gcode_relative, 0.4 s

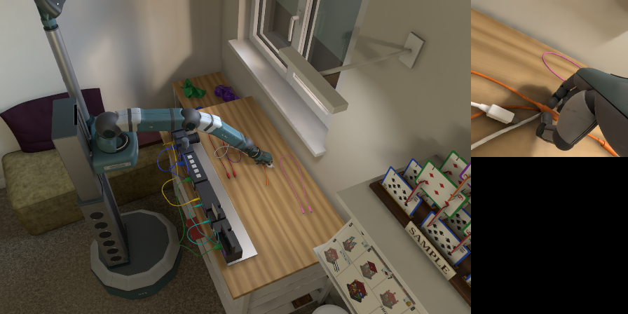R 792 -15 785, 2 15 -99, 97 -26 -2, 1, tips 17 34 107, 18 58 108, 6 43 74. Base. Camera 213 -1234 2351, 21 63 -75, 96 -28 4

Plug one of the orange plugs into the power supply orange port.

G91 G1 X0.0 Y0.0 Z0.0 A0.0 B0.0 C0.0 S0.0
M100 (thumb) 0.5 2.7 -1.4
M100 (index) 1.0 -0.9 -1.4
M100 (middle) 0.1 -0.1 -3.2
